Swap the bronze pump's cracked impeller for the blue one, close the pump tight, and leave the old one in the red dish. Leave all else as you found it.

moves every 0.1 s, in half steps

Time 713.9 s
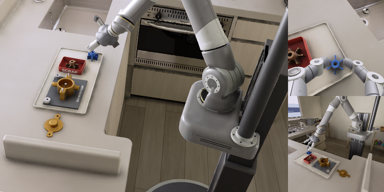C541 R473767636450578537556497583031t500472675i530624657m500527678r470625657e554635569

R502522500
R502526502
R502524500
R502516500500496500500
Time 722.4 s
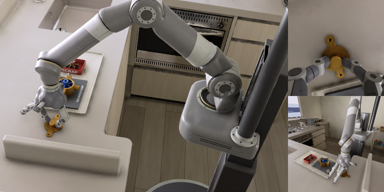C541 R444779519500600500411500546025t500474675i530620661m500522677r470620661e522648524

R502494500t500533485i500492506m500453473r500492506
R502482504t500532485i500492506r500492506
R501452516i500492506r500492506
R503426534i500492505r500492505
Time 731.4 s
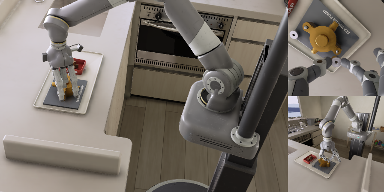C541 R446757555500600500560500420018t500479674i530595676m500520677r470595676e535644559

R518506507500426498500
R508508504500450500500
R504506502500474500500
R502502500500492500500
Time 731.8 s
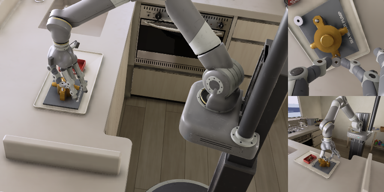C541 R448759556500600500583500444018t500479674i530595676m500520677r470595676e536645562

hold
hold
R500502500
R500504500500500500500
R502510502
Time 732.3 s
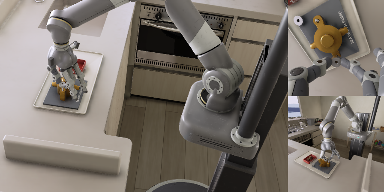C541 R448760556500600500582500443018t500479674i530595676m500520677r470595676e536645562

R502514502
R500516500
R500516500
R500512500
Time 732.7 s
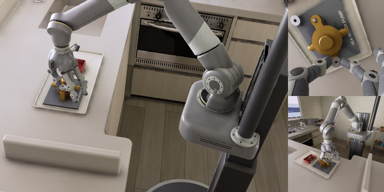C541 R448763556500600500582500443018t500479674i530595676m500520677r470595676e535647563

R500506500
hold
hold
R500500502500544500500
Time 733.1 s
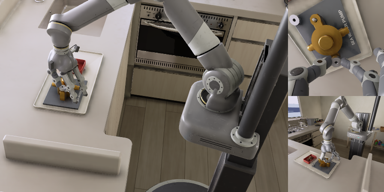C541 R448764556500600500580500440018t500479674i530595676m500520677r470595676e535647563

R502500502500590500500
R502500500500604500500
R502500500502606500500
R502500500502606500500e495490476
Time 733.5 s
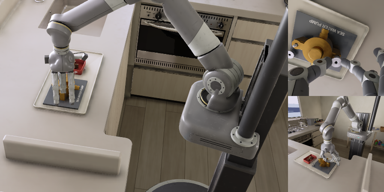C541 R448764556500600500513500401018t500479674i530595676m500520677r470595676e534645558

R500500500500604500500
R500500500500604500500
R500500500502604500500
R500500498502604500500
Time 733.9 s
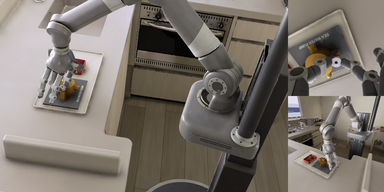C541 R448764556500600500437500422018t500479674i530595676m500520677r470595676e532643552

R500500498500604500500
R500500500500604500500
R498500500500604500500
R498500500500602500500
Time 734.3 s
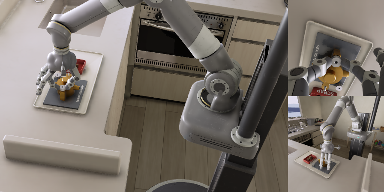C541 R448764556500600500400500492018t500479675i530595676m500520677r470595676e531642545

R498500500502602500500
R498500500502604500500
R498500500500604500500t500524489m500464482
R498500500498600500500t500508497m500487495
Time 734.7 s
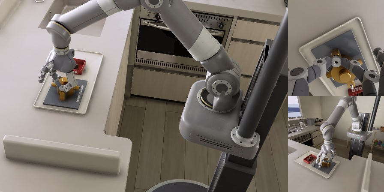C541 R448764556500600500425500566018t500479675i530595676m500520677r470595676e529641538

R498500502500590500500t500499500m500501500
R498500502500558500500t500498500m500502500
R498500500500516500500t500498500m500503500
R500500500500460500500
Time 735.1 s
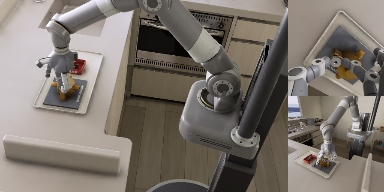C541 R448764556500600500451500587023t500475675i530595676m500522677r470595676e528641534

R502500500500412500500
R502498502500392500500t500499499
R500496502500390500500
R500494502500392500500
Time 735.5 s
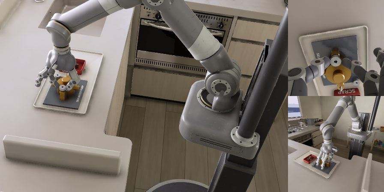C541 R448763556500600500402500520026t500474674i530595676m500523677r470595676e530641541

R500490500500394500500
R502488500500394500500i500505497m500501500r500505497
R502488500500394500500t500499501i500516491m500502500r500515492
R500492500500396500500t500498501i500517491r500517491
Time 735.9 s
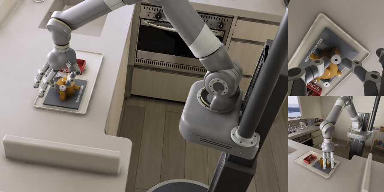C541 R448761556499600500418499442027t500474675i530603672m500524677r470604672e533641547

R498498500502396500500i500516490m500502501r500521487
R500500500502396500500t500499501i500515490r500516489
R500500500500396498500t500499501i500513490r500511491
R500500502500394498500r500506495
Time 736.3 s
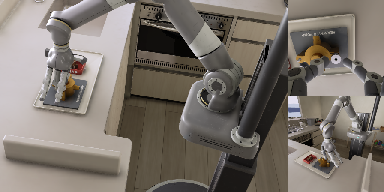C541 R448760556500600500486500401031t500472676i530622659m500526678r470621660e534642553

R500502502500394500500r500503497
R502502500500396500500i500502498r500505496
R500506498500396500500r500503497
R500516500500396500500t500501500m500499500r500502498e501520534
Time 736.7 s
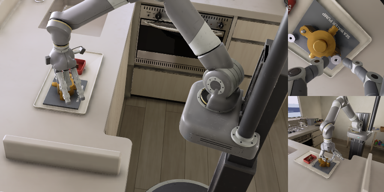C541 R448762556500600500563500422031t500472676i530622659m500526678r470624657e535645559

R500518500500420500500t500505500m500494500
R500508500500458500500
R500500498500486500500t500505500i500503497m500494500
R500500500t500505500m500499500
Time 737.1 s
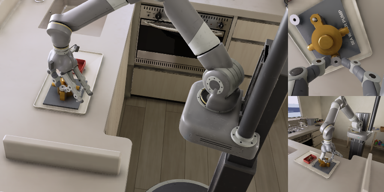C541 R448763556500600500583500444023t500476676i530622660m500522679r470624657e535647563

Rt500507498i500502498m500488496r500498501
Rt500518493i500499501m500471487r500494505
Rt500525488i500495504m500459478r500493506
R500500500500528500500t500523489i500492506m500463480r500492506
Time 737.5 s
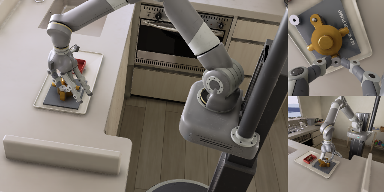C541 R448764556500600500581500441018t500478675i530618663m500520678r470619662e535647563

R500498500500570500500t500523490i500492506m500464482r500492506
R500498500500596500500t500522491i500492506m500465483r500492506
R500498500500604500500i500492505m500464482r500492505
R500498500500606500500i500493504r500492505
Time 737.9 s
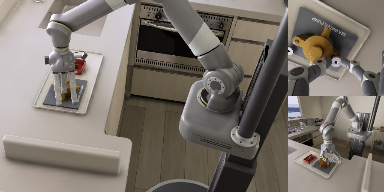C541 R448764556500600500521500402018t500478675i530608670m500520678r470609668e534645559

R500498500500604500500i500497502m500465483r500492505
R500498500502604500500i500495503r500492505
R500498500502604500500i500494503r500492505
R500498500500604500500t500521491i500497502r500493504
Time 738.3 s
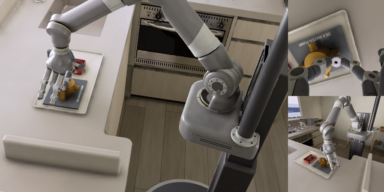C541 R448764556500600500444500417018t500478675i530602674m500520678r470600674e532643552

R500498500500604502500i500498501m500466484
R500500502500604500500i500497501
R500498500500604500500i500499500
R500500500500604500500i500498501r500499500
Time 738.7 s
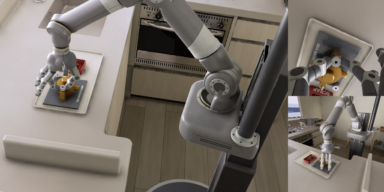C541 R448764556500600500401500484018t500478675i530600674m500520678r470597676e531642545

R500500502500604500500i500497501
R500498502500604500500
R500498500500604500500t500520492m500468485r500498501
R500500500500602500500t500510496i500501500m500484494r500499500
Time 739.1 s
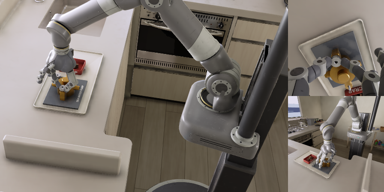C541 R448764556500600500420500560019t500478675i530596676m500520678r470596676e530641538

R500500502500598500500t500499500i500503499m500500501r500501500
R500500502500572500500t500498500m500501500r500501500
R500500500500534500500t500498500m500503500
R500500500500482498500t500497499m500504499e503500514
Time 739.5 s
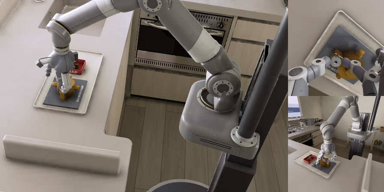C541 R448764556500600500451500587024t500475676i530599675m500523678r470597676e528641534

R500500500500428500500t500497500
R500498500500396500500
R502498500500388500500t500499500
R500496500500390500500i500513492m500501500r500514492
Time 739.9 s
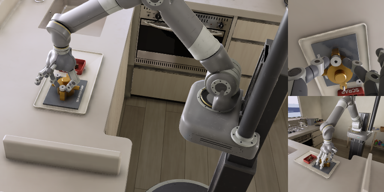C541 R448763556500600500404500528029t500473676i530599675m500525678r470597676e530641541

R500492500500394500500t500499500i500516490r500516490
R500486500500396500500i500516490r500516490
R500488500500396500500i500515489r500515489
R500490500500396500500i500511491r500513490
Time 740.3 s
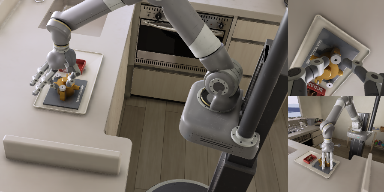C541 R448761556500600500414500449030t500472676i530619662m500526678r470616664e532641547

R500496500500394500500r500510492
R500498500500394500500r500506495
R500500500500396500500i500502498
R500500500500396500500
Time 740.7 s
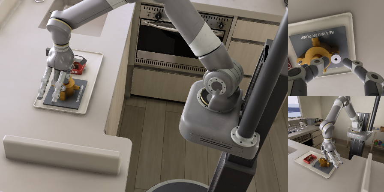C541 R448760556500600500478500402030t500472676i530624657m500526678r470624657e534642554

R500500500502396500500
R500500502502396500500
R500506500500396500500
R500514500500396500500
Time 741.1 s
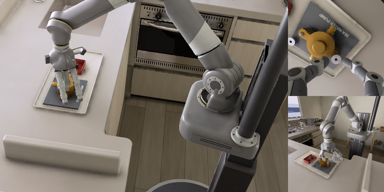C541 R448761556500600500556500417030t500472676i530624657m500526678r470624657e535644559

R500518500500406500500t500504500m500496500
R500510500500442500500
R500504500500476500500m500496500
Rt500504500m500501500
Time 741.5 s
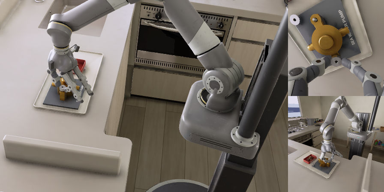C541 R448763556500600500583500444024t500475676i530624657m500523678r470624657e535647563

Rt500504500m500501500
Rt500501500m500496499
Rt500513495i500496504m500476491r500496504
R502500500500514500500t500525489i500493506m500459480r500493506
R500500500500554500500t500531484i500493506m500453473
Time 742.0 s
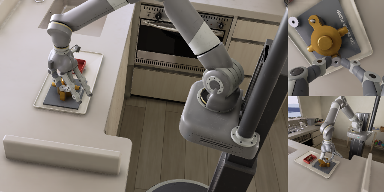C541 R448764556500600500576500436019t500478675i530620661m500520677r470620661e535647563

R500500500500590500500i500492506r500492506
R500500500500602500500t500531485i500492506m500455474r500492506
R500498500500604500500t500530485i500492506r500492506
R500498500500604500500i500492505r500492505
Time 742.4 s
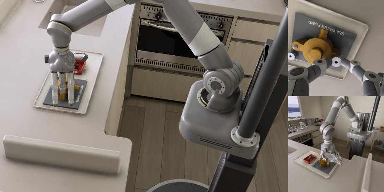C541 R448764556500600500508500400018t500479675i530612667m500520677r470611668e534644557

R500500500500604500500i500492505r500492505
R500500500500604500500i500492505r500492505
R498500500500604500500i500492505r500492505e495496478
R498500500500604500500i500492504
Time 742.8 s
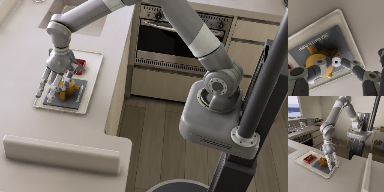C541 R448764556500600500434500425018t500479675i530602673m500520677r470602673e532643551

R500500500500604500500
R498500500500604500500
R498500500500604500500i500496502
R498500500500604500500
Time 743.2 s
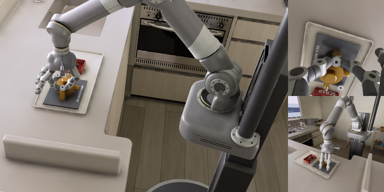C541 R448764556500600500400500496018t500479675i530597676m500520677r470600675e531642545

R498500502500604500500
R498500502500604500500
R500500502500602500500t500520492m500469486
R500500502500600500500t500505499i500501500m500492498
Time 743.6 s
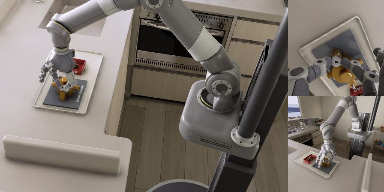C541 R448764556500600500427500569018t500479675i530595677m500520677r470600675e529641538

R500500502500586500500t500499500m500501500
R500500502500550500500t500498500m500502500
R500502500500504500500t500497499m500503499
R500500500500448500500
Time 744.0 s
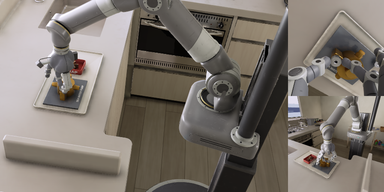C541 R448764556500600500445500583025t500475675i530596676m500523677r470600675e529641535

R500500500502406500500
R500498502502392500500t500499500i500506496m500501500r500506497
R500496500500390500500i500508496r500507496
R500492500500392500500i500512493m500501501r500510494
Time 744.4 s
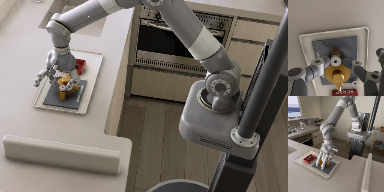C541 R448763556500600500401500516027t500474675i530602673m500524677r470605672e530641541

R502488502500394500500t500499501i500516490r500513490
R502488500500394500500t500498501i500515490m500501501r500514489
R500490500500396498500i500515489m500501500
R500494500500396498500i500510492r500509493
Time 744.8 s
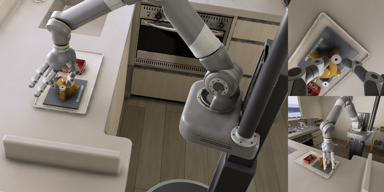C541 R448761556500600500421500439029t500473676i530619662m500525678r470619661e533641547

R500498500500394500500i500507494r500506495
R500500500500396500500
R500500500500396500500r500502498
R498500500500396500500
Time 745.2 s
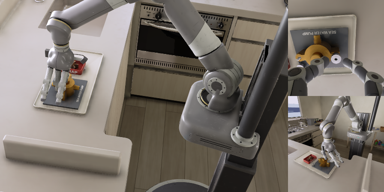C541 R448760556500600500480500402030t500473676i530624658m500526678r470624658e534642554

R500502500500396500500i500501499r500501499
R500502500500396500500
R500510500500396500500
R500516500500398500500t500502500m500498500
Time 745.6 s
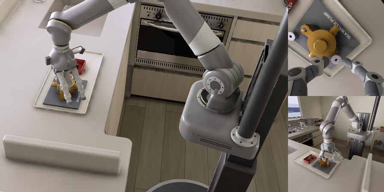C541 R448762556500600500565500424030t500472676i530624657m500526678r470624657e535645560

R500514500500426500500t500505500m500496500
R500506502500464500500
R502502500500488500500t500504500m500496500
Rm500497499
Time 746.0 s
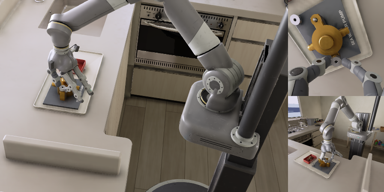C541 R448763556500600500583500444023t500476676i530624657m500523678r470624657e535647563

R500500500t500514494i500496504m500478491r500497503
Rt500526488i500493506m500461480r500494505
R500500500500504500500t500532484m500454473r500493506
R500500500500536500500t500530485i500492506m500455474r500492506e500498498
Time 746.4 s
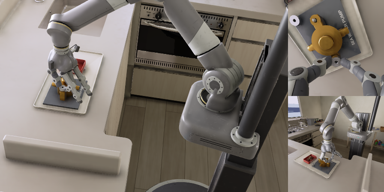C541 R448763556500600500580500440018t500479675i530618662m500520677r470619661e535647563

R500500500500578500500t500531485i500492506m500455474r500492506
R500500500500600500500t500530485i500492506r500492506
R500500498500604500500i500492505r500492505
R500500498500604500500i500492505r500492505
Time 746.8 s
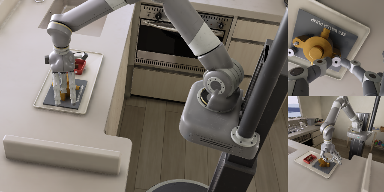C541 R448764556500600500517500401018t500479674i530609669m500520677r470610668e534645558

R500500500500606500500i500492505r500492505
R498500500500604500500i500492505r500492505
R498500500498604500500i500492504r500492505
R498500500498604500500i500495502r500491504
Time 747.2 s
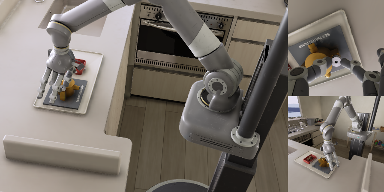C541 R448764556500600500440500420018t500479674i530599674m500520677r470600674e532643552

R498500500500604500500
R498500500500604500500i500496501
R498500500500604500500
R498500502500604500500
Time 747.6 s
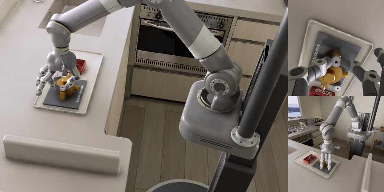C541 R448764556501600500401501488018t500479674i530595676m500520677r470595676e531642545

R498500502500604502500
R500500502502604502500
R500500502500604500500t500526488m500460479
R500502502500602500500t500511496m500482493
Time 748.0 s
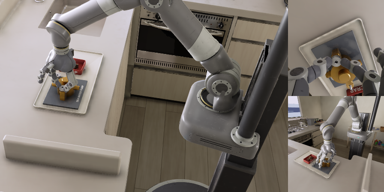C541 R448764556500600500423500563018t500479675i530594676m500520677r470595676e529641538

R500500502500594500500t500499500m500500501
R500500502500564500500t500498500m500501500
R500502502500526500500t500497500m500503500
R500502500500470500500m500502499
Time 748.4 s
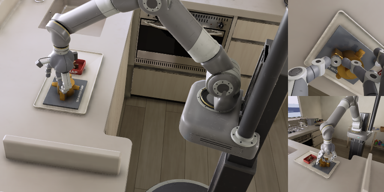C541 R448764556500600500449500586024t500475675i530594676m500523677r470595676e528641534

R500500500500420500500i500502499r500502499
R500498500500394500500
R502496500500390500500
R500494500500392500500
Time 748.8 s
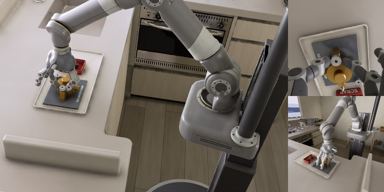C541 R448763556500600500403500525026t500475675i530596675m500524677r470596675e530641540

R500490500500392500500t500499500i500509496r500508496
R500488500500394500500i500518490m500501501r500518490e513500538
R500488500500396500500t500498501i500517490m500502501r500518490
R500492502500396500500t500498501i500516490r500515490
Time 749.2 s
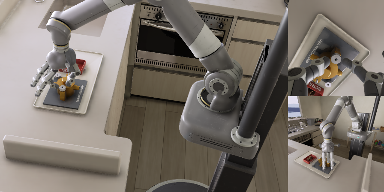C541 R448761556500600500416500446028t500474675i530612667m500525678r470613666e532641548

R500496500500396500500i500512492r500512491
R500500500500396500500i500510493r500509492
R500500500500396500500t500499500i500505495r500507494
R500500500500394500500i500503497
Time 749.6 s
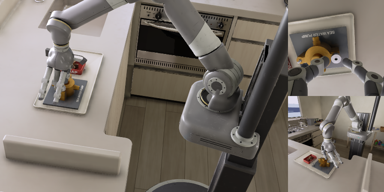C541 R448760556500600500482500402030t500472676i530622659m500525678r470623658e534642554

R500500500500394500500
R500502500500396500500
R500506500500396500500i500501499r500501500
R500516500500396500500
